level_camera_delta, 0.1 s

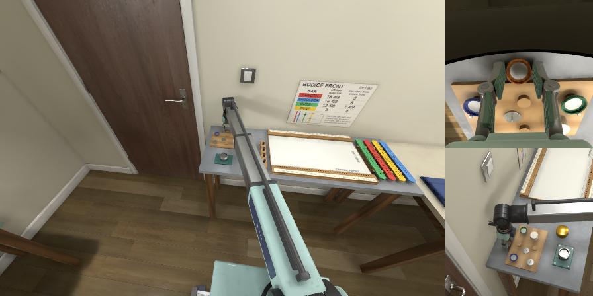R 38 771 950, 1 100 6, 99 0 -13, 36. Camera 792, 0 71 70, 100 0 0

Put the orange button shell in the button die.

R500500500500500500497
